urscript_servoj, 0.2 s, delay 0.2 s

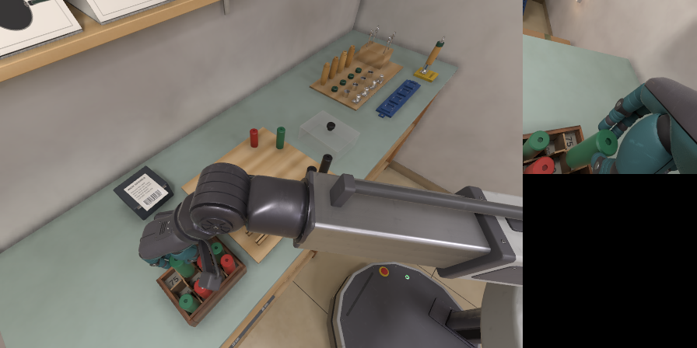R joints -37 99 188 4 -62 -7, 647 487 1077, 0 -1 -100, 73 69 0, 23, tips 15 28 121, 24 66 123, 7 66 123, -8 28 65, -16 31 56. Torso joints 676. Base. Camera 438 480 1538, 39 -43 -81, -74 -67 0
servoj([-0.6468, 1.7236, 0.188, 0.0698, -1.0821, -0.1216])
rq_move(192)
set_thumb([0.015, 0.028, 0.121])
set_index([0.024, 0.066, 0.123])
set_middle([0.007, 0.066, 0.123])
set_ring([-0.008, 0.028, 0.065])
set_little([-0.016, 0.031, 0.056])
set_torso([0.676])
set_base([0.000, 0.000, 0.0000])

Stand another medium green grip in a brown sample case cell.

servoj([-0.6451, 1.7070, 0.187, 0.0762, -1.0647, -0.1263])
rq_move(232)
set_thumb([0.016, 0.036, 0.119])
set_index([0.024, 0.063, 0.122])
set_middle([0.006, 0.061, 0.121])
set_ring([-0.008, 0.029, 0.063])
set_little([-0.016, 0.032, 0.057])
set_base([0.000, 0.000, 0.0001])
